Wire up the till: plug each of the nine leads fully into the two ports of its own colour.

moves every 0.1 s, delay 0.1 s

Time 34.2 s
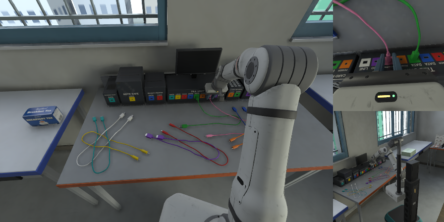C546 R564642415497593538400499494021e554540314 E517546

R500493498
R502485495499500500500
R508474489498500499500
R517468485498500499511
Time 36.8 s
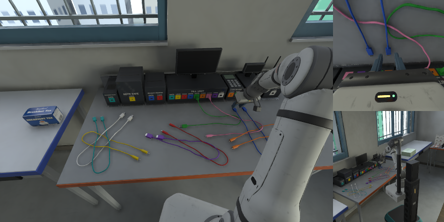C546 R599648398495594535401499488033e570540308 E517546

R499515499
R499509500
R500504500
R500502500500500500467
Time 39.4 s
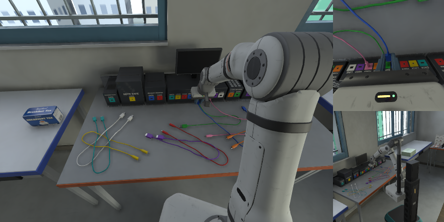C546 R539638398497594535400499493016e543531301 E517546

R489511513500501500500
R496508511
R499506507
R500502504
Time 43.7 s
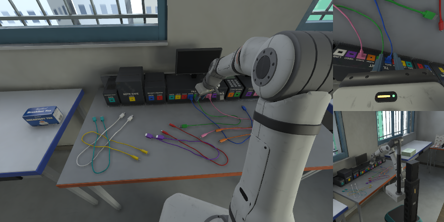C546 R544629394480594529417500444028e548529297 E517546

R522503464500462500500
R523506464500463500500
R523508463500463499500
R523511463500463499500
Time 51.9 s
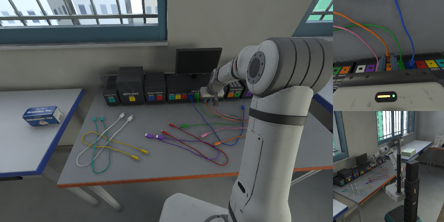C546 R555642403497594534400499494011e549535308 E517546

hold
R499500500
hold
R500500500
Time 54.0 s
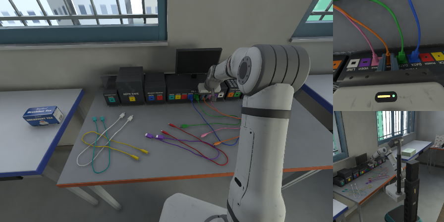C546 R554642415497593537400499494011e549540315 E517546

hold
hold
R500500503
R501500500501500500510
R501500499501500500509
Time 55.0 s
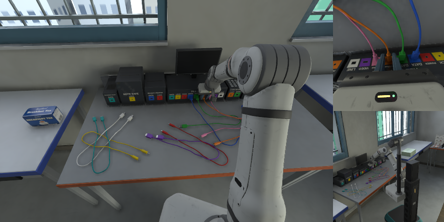C546 R554642414497592538400499494020e549539314 E517546

R502484495499500500503
R511473490498502500500
R523467486497504499509
R542474485498509499500
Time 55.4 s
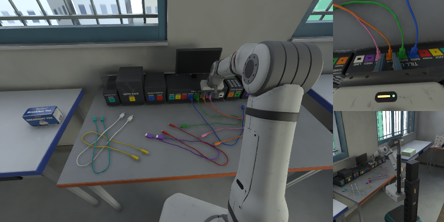C546 R559633411498593536400499497029e551535308 E517546

R557488486499513500504
R566500488500514500500
R567505489500514500500
R564509490500514500500
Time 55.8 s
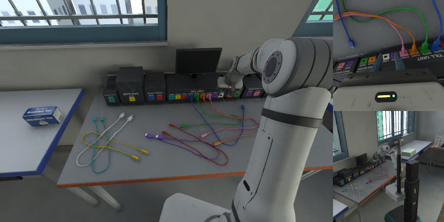C546 R587631405505594535402499518033e559534305 E517546

R560513493500513500500
R551513494500511499500
R542512496500509499500
R531509497500507500500
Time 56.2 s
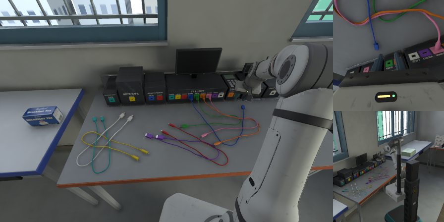C546 R607636403511594534406499533033e568538307 E517546

R523507497500505500500
R514504498500503499500
R509503498500502499500
R505502500
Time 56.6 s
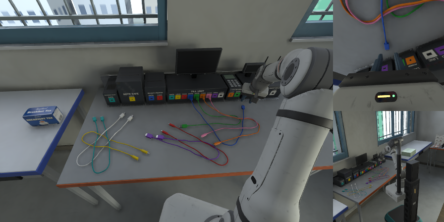C546 R613638402512594533407499536033e571540309 E517546

hold
hold
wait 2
R500504499
R500509499500499500500
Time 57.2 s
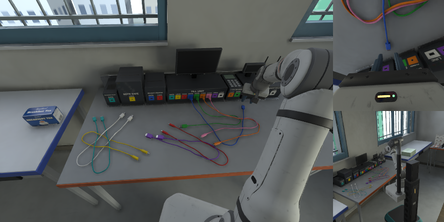C546 R613638402513594533407499537033e571540309 E517546

R500517499500498501500
R500523500500497501500
R500524500
R500521500
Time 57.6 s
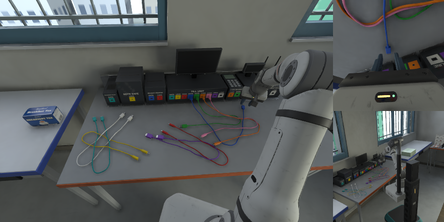C546 R613646402511594533406499534033e573543312 E517546

R499514499
R500509499
R500504500
hold
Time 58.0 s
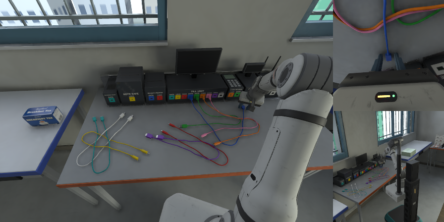C546 R613651402511594533406499534033e574545313 E517546

R500501500500500500467
hold
hold
hold
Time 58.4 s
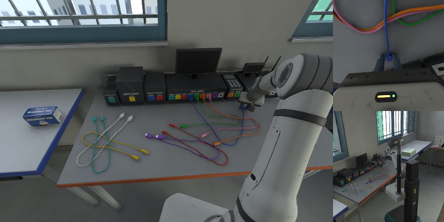C546 R613651402511594533406499534016e574545313 E517546

hold
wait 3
R500493501500499500500
R498484500
R491469499
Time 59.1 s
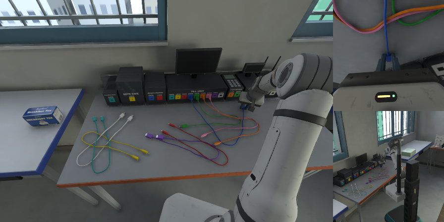C546 R613650402511594533406499533016e573543312 E517546

R480461498500499500500
R461468498500496500500
R444482497500494500500
R435491496500494500500
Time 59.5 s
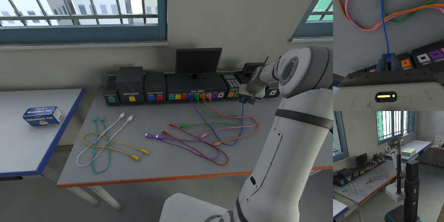C546 R602637401510594534405499530016e565536306 E517546

R433493495499494500500
R434494495500494501500
R434495496500494501500
R434496495500494501500
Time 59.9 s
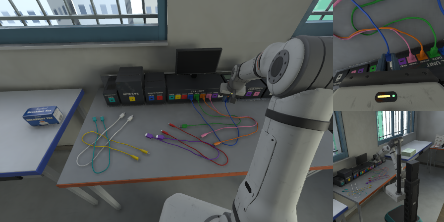C546 R575634399507594535402499522016e553531301 E517546

R433497495500494500500
R433498495500494500500
R433498496500494501500
R434500496500494501500
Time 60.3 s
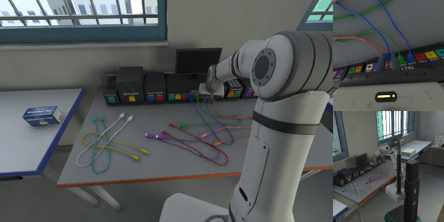C546 R547633397504594535401500513016e543529298 E517546

R434501496500494501500
R433502495499495500500
R433502495499495500500
R434504496500495501500
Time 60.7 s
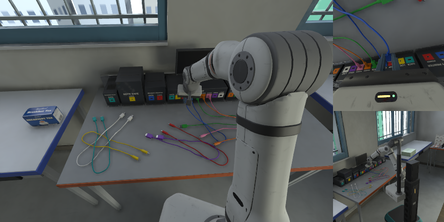C546 R519634396502594535400500506016e533530299 E517546

R434504496500495501500
R435504496500495501500
R438504496500495500500
R449506499500495500500
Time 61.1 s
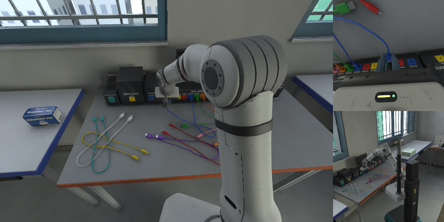C546 R489636394499594534400499498016e522533301 E517546

R460508504500496501500
R475511510
R487511513
R495509511
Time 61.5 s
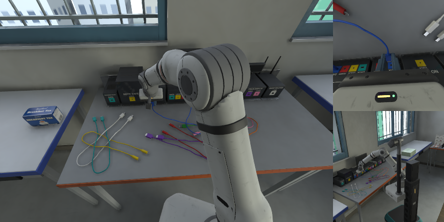C546 R478639396497594534400499494016e516538306 E517546

R499506508
R500503504
R500502502
hold
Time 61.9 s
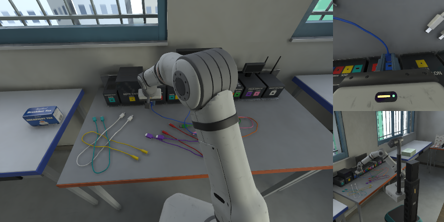C546 R477641399497594534400498494016e515540308 E517546

hold
R501499500
hold
hold
hold
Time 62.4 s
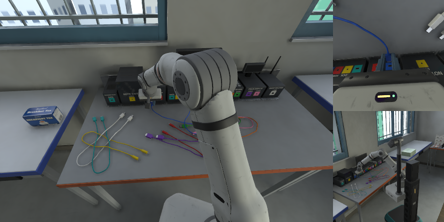C546 R477641399497594534400498494016e515540308 E517546

R499501503501500500500
R499501507502500499500
R499501511503500499500
R499500512503500500500
R499500511503500501500
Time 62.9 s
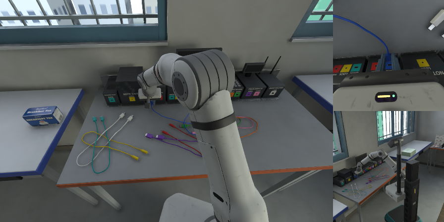C546 R477642403497593537400499494016e515542310 E517546

R500500509
R500500507
R500500506
R499500506
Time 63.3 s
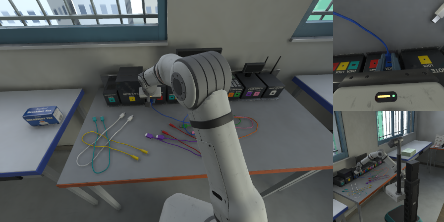C546 R476642406497592539400499494016e514543311 E517546

R500499506
R500499507
R500499509
R500499510
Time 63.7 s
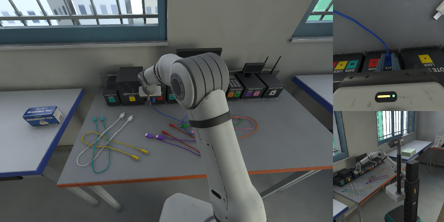C546 R476642408497593538400499494016e514544313 E517546

R500500510
R500500509
hold
hold
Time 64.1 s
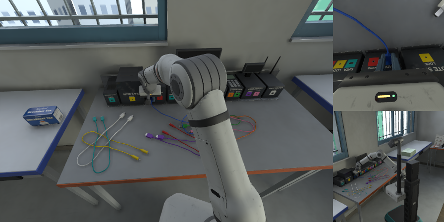C546 R476642409497593537400499494016e514545314 E517546

R500499503
R500499500502500500510
R500499499502500500509
hold
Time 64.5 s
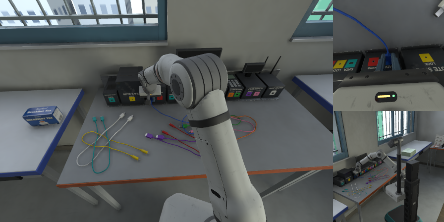C546 R476642409497592539400499494022e514544313 E517546

hold
hold
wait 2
R500492498499500500500
R501484494498500500500
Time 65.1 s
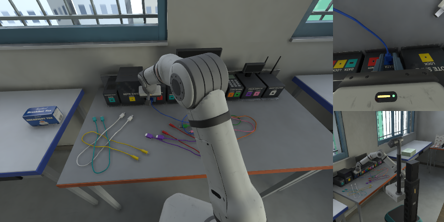C546 R476642408497592539400499494025e514544312 E517546

R507473486497497500500
R515470479496492499500
R525476475497481499500
R532488472498470500503
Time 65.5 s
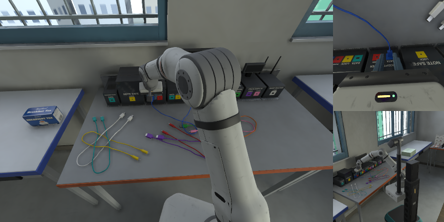C546 R480631402494594535401499486025e520536305 E517546

R538495469500464500500
R541497467500462500500
R540499467500462500500
R540501468500463500500
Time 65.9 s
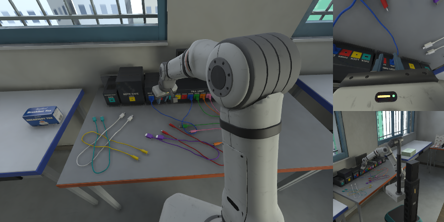C546 R496629389478594528420499440028e532528295 E517546

R542504467500463499500
R545507464500462499500
R545511463500462499500
R543513465500464500500
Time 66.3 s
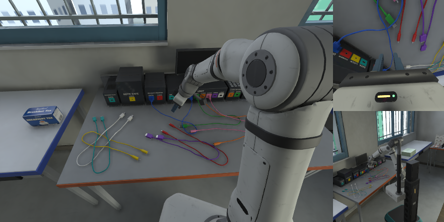C546 R513631375467594514461500408028e541525290 E517546

R538513470500469500500
R532512475500474499500
R524510481500479499500
R518507486499484499500
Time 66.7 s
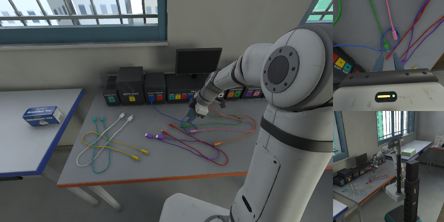C546 R529637362465594499505501400028e546525290 E517546

R512505491499490499500
R508503494500494499500
R504501497500497500500
R502500499
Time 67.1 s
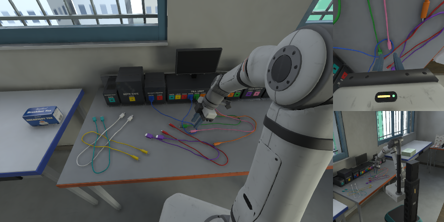C546 R533638360466594495515501401028e547525291 E517546

hold
hold
R500506499501498499496
R501514499501497499493
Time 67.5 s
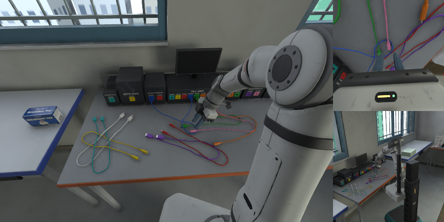C546 R533640359466594495518501402025e547526291 E517546

R501523498500497500500
R501526498500498500500
R501522499
R500514500
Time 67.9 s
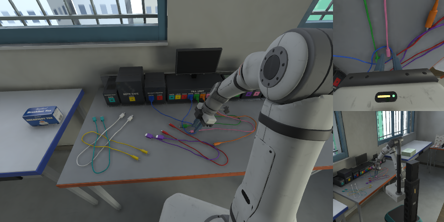C546 R533649359466594494520501402021e548528297 E517546

R500507500
hold
hold
R500499500500500500479
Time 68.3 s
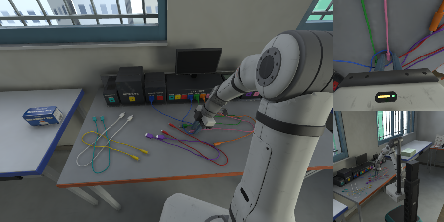C546 R533650359466594494520501402021e548529298 E517546

hold
hold
hold
hold
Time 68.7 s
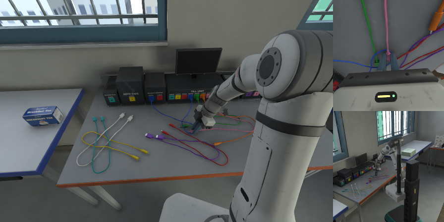C546 R533650359466594494520501402011e548529298 E517546

R499497502
R498496505
R497501506
R498507505500500500510
R499507503
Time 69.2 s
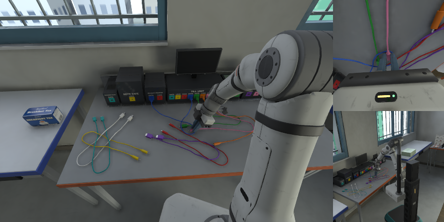C546 R532650361467594494520501402011e547530299 E517546

hold
hold
hold
hold
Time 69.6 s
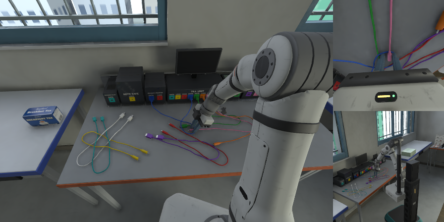C546 R532651362466594495520501402020e547530300 E517546

R499503498
R499504498500500500490
R498504498500500500490
R498504498500500500491
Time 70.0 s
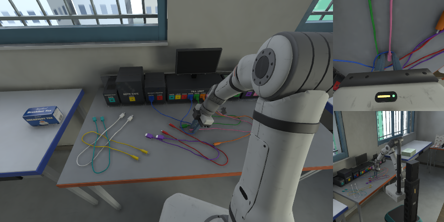C546 R532651361467594494520501402014e547530300 E517546

R498504501500500500494
R499504501500500500494
R499504501500500501495
hold
